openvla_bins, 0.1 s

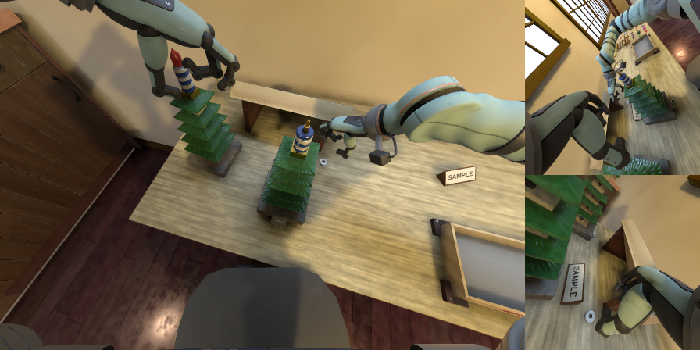R 172 -69 441, -3 48 88, -62 -70 36, 20, tips 13 17 90, 14 62 91, 5 36 62. L -81 -106 233, 0 46 89, -97 22 -11, 30, tips 12 -10 91, 13 -69 91, 5 -37 62. Base. Head 0 46. Camera 452, 0 -46 -89

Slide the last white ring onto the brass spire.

130 130 134 128 129 131 65 128 128 128 128 128 128 128 128 128 128 128 128 128 128 128 95 128 128 128 128 128 128 128 128 128 128 128 128 128 128
